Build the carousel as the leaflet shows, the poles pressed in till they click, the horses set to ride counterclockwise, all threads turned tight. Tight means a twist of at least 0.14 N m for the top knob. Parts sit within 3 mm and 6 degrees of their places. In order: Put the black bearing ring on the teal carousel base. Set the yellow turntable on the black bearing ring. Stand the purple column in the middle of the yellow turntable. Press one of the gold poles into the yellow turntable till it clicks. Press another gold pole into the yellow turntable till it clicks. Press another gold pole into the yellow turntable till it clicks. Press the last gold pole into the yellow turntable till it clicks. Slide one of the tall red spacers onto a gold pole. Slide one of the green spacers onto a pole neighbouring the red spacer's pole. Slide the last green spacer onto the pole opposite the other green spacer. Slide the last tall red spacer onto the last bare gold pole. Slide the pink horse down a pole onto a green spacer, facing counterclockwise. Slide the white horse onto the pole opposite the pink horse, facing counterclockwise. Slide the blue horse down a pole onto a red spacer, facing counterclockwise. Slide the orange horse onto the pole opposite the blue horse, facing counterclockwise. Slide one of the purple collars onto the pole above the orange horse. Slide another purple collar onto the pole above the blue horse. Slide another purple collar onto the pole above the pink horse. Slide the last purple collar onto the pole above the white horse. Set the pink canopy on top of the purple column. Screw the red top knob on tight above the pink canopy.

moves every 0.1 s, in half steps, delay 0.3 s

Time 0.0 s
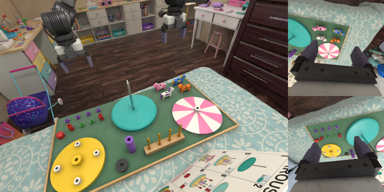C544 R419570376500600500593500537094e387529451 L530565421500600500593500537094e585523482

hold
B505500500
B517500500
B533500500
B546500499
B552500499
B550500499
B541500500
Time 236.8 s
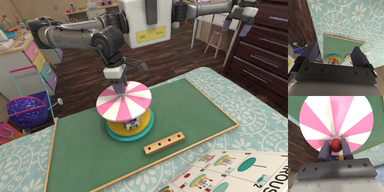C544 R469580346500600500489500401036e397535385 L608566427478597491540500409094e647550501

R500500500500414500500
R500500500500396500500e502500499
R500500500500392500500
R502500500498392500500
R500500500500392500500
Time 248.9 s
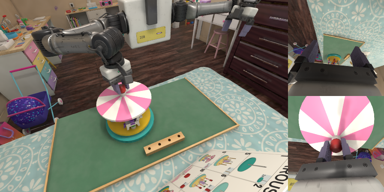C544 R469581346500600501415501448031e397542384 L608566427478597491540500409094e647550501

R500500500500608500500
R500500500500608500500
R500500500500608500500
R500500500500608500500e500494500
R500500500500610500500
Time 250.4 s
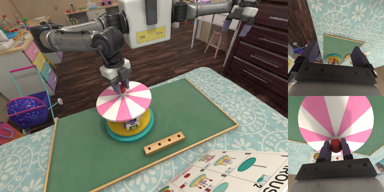C544 R469581346500600499574500567031e397538385 L607566427478597491540500409094e647550501

R500500500500608500500e500490502
R498500500500608500500
R498500500500608500500
R500500500500608500500
R500500500500608500500e500492502
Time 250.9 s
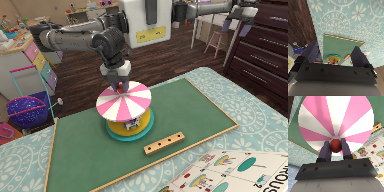C544 R469581346499600500593500463031e397537385 L607566427478597491540500409094e647550501

R498500500500608500500
R498500500500610500500
R498500500500584500500
R498500500500540500500
hold
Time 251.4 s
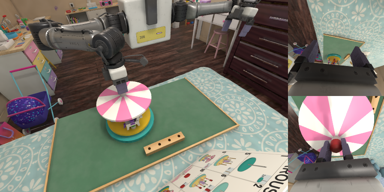C544 R469581346500600500517501401031e397536385 L608566427478597491540500409094e647550501

hold
R498500500500500500512
hold
hold
hold
hold
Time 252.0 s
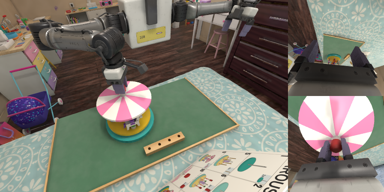C544 R469581346500600501489500401031e397536385 L608566427478597491540500409094e647550501

hold
R502500500500492500500e502492500
R502500500500454500500e502492500
R500500500500414500500
R500500500500396500500
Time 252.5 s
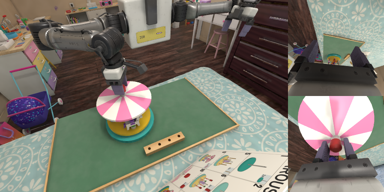C544 R469581346500600501491501400043e397535385 L607566427478597491540500409094e647550501

R500500500500392500500
R500500500500392500500e498506500
R500500500500392500500
R500500500500392500500e500500500
R500500500500392500500
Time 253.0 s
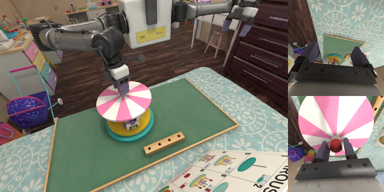C544 R469581346499600500574500432043e397537385 L608566427478597491540500409094e647550501

R500500500500392500500
R500500500500392500500
R500500500500392500500e500502500
R500500500500392500500
R500500500500392500500
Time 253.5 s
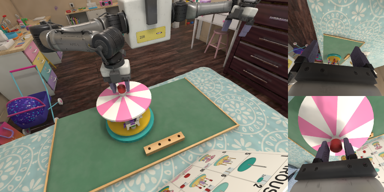C544 R469581346500600500596500527043e397538385 L607566427478597491540500409094e647550501

R500500500500392500500e500500500
R500500500500392500500
R500500500500392500500
R500500500500392500500
R500500500500392500500e500500500
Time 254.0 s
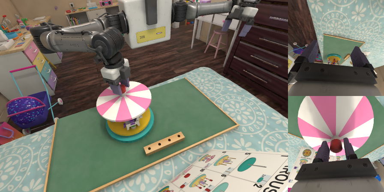C544 R469581346500600500527500596043e397539385 L607566427478597491540500409094e647550501

R500500500500392500500
R500500500498392500500
R500500500500392500500
R500500500500392500500e500500500
R500500500500392500500
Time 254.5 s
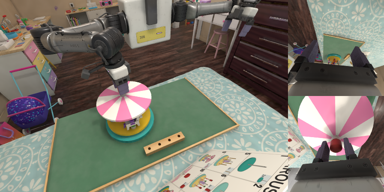C544 R469581346501600500432500573043e397540384 L607566426478597491540500409094e647550501

R500500500500392500500
R500502500500392500500
R500500500500394500500e500500500
R500500500500392500500
R500498500500400500500
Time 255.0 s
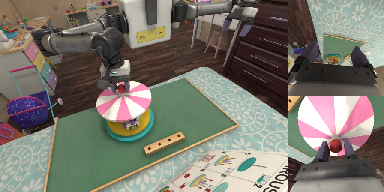C544 R469581346500600501402500481043e397542384 L607566427478597491540500409094e647550501

R500500500500438500500
R500500500500478500500
hold
R500500500500500500477
hold
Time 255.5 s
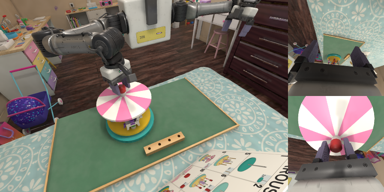C544 R469581346500600501436500423043e397542384 L607566427478597491540500409094e647550501

hold
hold
hold
hold
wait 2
R500500500500508500500
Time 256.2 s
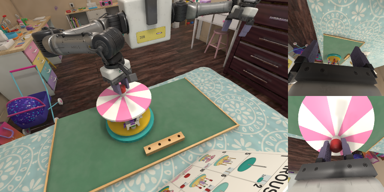C544 R469581346500600501436500423031e397542384 L607566427478597491540500409094e647550501

R500500500500546500500e498494501
R500500500500586500500
R500500500500604500500
R500500500500608500500e500492502
R500500500500608500500
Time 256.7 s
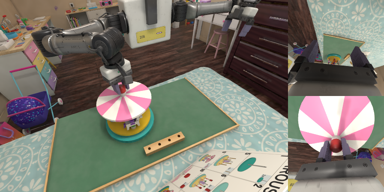C544 R469581346500600501420500440031e397542384 L607566427478597491540500409094e647550501

R500500500500608500500
R500500500500608500500
R500500500500608500500e498496501
R500500500500608500500
R500500500500608500500
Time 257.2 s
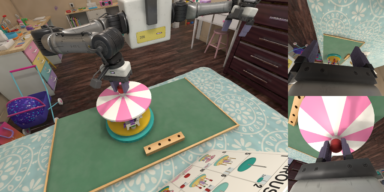C544 R469581346501600500411500545031e397541384 L608566427478597491540500409094e647550501

R500500500500608500500e500490502
R500500500500608500500
R500500500500608500500
R500500500500608500500
R500500500500608500500e502490500
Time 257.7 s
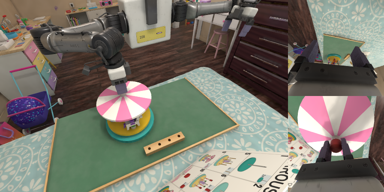C544 R469581346501600500481500598031e396540384 L608566427478597491540500409094e647550501

R500500500500608500500
R498500500500608500500
R500500500500608500500
R500500500500608500500e500496500
R500500500500608500500
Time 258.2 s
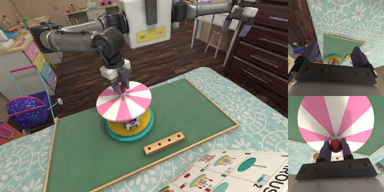C544 R469581346500600499580500560031e397538385 L607566427478597491540500409094e647550501

R500500500500608500500e500492502
R500500500500608500500
R500500500500608500500
R500500500500608500500e500490502
R500500500500608500500
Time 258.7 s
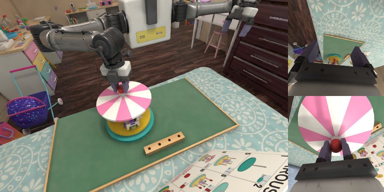C544 R469581346499600500593501463031e397537385 L607566427478597491540500409094e647550501

R500500500500608500500
R500500500500608500500
R500500500500602500500e500492502
R500500500500564500500
R500500500500522500500
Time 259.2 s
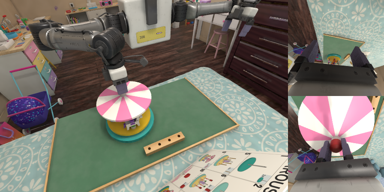C544 R469581346499600500517501402031e397536385 L607566427478597491540500409094e647550501

hold
hold
R500500500500500500511
hold
hold
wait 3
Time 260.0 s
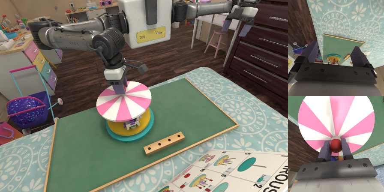C544 R469581346500600501489501401031e397535385 L607566427478597491540500409094e647550501

R500500500500476500500
R500500500500434500500
R500500500500404500500
R500500500500396500500e500500500
R500500500500394500500
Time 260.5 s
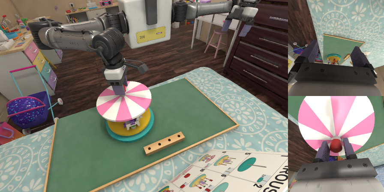C544 R469581346500600501496501400042e397535385 L607566427478597491540500409094e647550501

R500500500500394500500
R500500500500394500500
R500500500500394500500e500500500
R500500500500394500500
R500500500500394500500
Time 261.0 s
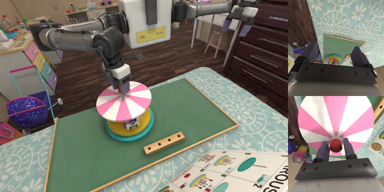C544 R469581346499600500579500439042e397537385 L607566426478597491540500409094e647550501

R500500500500394500500
R500500500500394500500e498506500
R500500500500394500500
R500500500500394500500e500500500
R500500500500394500500
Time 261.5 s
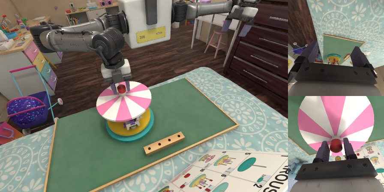C544 R469581346500600500594500534042e397538385 L607566426478597491540500409094e647550501

R500498500500394500500
R500502500500394500500
R500500500500394500500e500500500
R500500500500394500500
R500500500500394500500
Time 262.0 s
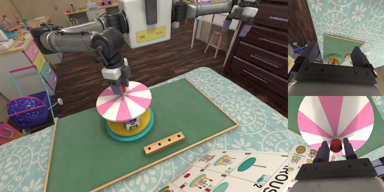C544 R469581346501600500522500597042e396540384 L607566427478597491540500409094e647550501

R500500500500394500500
R500500500498394500500e500500500
R500500500498418500500
R500500500500460500500
hold
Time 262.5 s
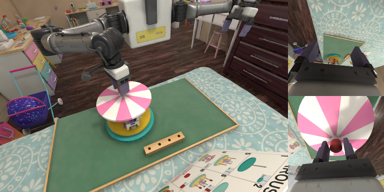C544 R469581346501600501423500564042e397541384 L607566427478597491540500409094e647550501

hold
R500500500500502500477
hold
hold
hold
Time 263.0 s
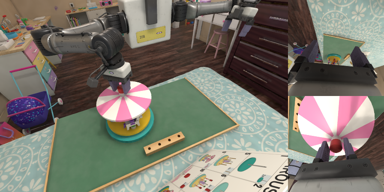C544 R469581346501600501409500541042e397541384 L607566427478597491540500409094e647550501

hold
hold
hold
hold
R500500500500524500500
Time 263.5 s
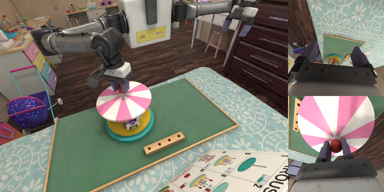C544 R469581346501600501409500541031e397541384 L607566427478597491540500409094e647550501

R500500500500566500500
R500500500500596500500e500492502
R500500500500604500500
R500500500500606500500
R500500500500606500500
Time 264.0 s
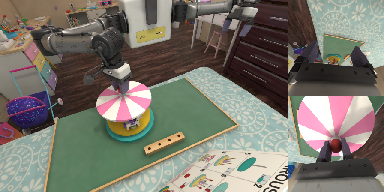C544 R469581346501600500434500575031e396540384 L607566427478597491540500409094e647550501

R500500500500606500500e502490500
R500500500500606500500
R500500500500606500500
R500500500500606500500
R500500500500606500500e500496500
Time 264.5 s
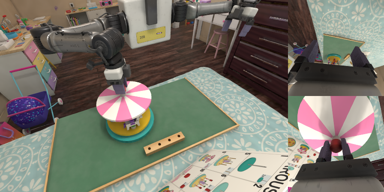C544 R469581346500600500527500596031e396539385 L607566427478597491540500409094e647551501

R500500500500606500500
R500500500500606500500e502490500
R500500500500606500500
R500500500500606500500
R500500500500606500500
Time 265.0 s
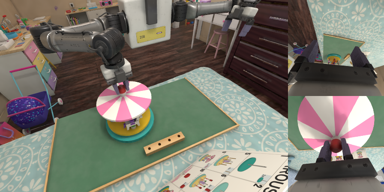C544 R469581346500600499592500539031e397539385 L607566427478597491540500409094e647550501

R500500500500606500500e500490502
R500498500500606500500
R500498500500608500500
R500500500500608500500
R500500500500610500500e500490502
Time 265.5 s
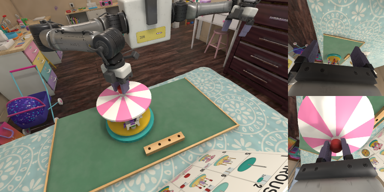C544 R469581346499600500577500436031e397536385 L607566426478597491540500409094e647550501

R498500500500608500500
R500500500500584500500
R500500500500542500500
hold
R500500500500504500500
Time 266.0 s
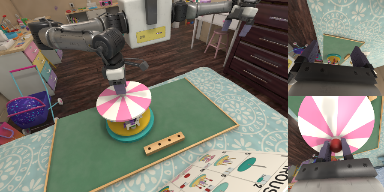C544 R469581346500600500495500400032e397535385 L607566427478597491540500409094e647550501

hold
hold
R500500500500502500512
hold
hold
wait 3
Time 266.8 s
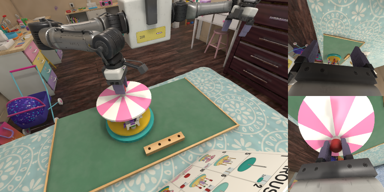C544 R469581346500600500490500401031e397535385 L607566427478597491540500409094e647550501

R500490500500500500507
R500472500
R496456501
R490444508
R474444520
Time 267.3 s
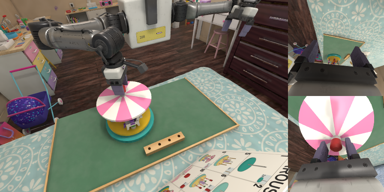C544 R469580346500600500489500401050e397535385 L607566427478597491540500409094e647550501

R454452536
R438458550e442494543
R430456556e438494550
R435460552
R445468544
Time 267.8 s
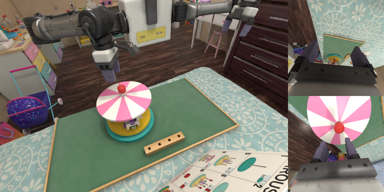C544 R461566352500600500490500401050e392532389 L608566426478597490540500409094e647550501

R459480533
R472494522
R484504513
R495506505
R498506501
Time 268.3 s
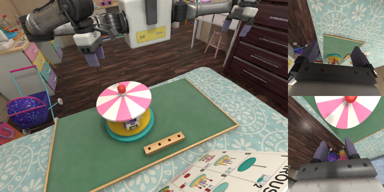C544 R446558364500600500489500401050e377533402 L607566427478597491540500409094e647550501

hold
hold
hold
hold
hold
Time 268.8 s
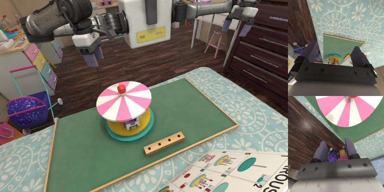C544 R445559365500600500489500401050e376534402 L608566427478597491540500409094e647550501

hold
hold
hold
hold
hold
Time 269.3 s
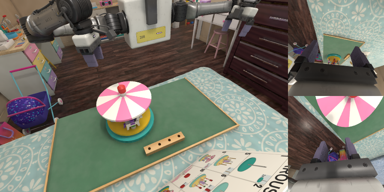C544 R445559365500600500489500401050e376534402 L607566427478597491540500409094e647550501

hold
hold
hold
hold
hold
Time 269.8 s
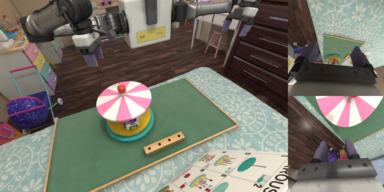C544 R445559365500600500489500401050e376534402 L607566427478597491540500409094e647550501

done
